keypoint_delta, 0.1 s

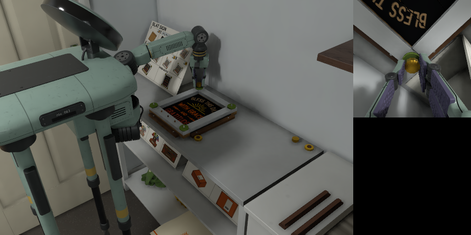R 75 779 1497, -2 100 3, -98 -2 20, 25. Base. Camera 848, -3 55 84, 100 5 0

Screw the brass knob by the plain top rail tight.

R501500500481501486512499517
